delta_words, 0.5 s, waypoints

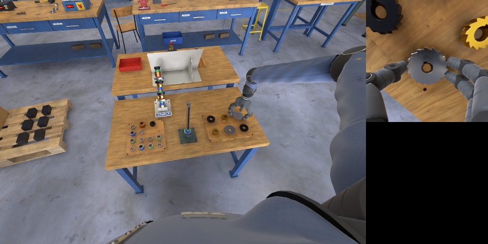R 412 906 756, 0 100 1, -86 -1 51, 74, tips 0 -49 174, 15 48 175, -15 46 175. Base. Head -11 52. Camera 931, 0 80 61, 100 0 0

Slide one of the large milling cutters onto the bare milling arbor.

R left 1 up 1 near 1 close 19t500521498i500483500m500484500 B500500500
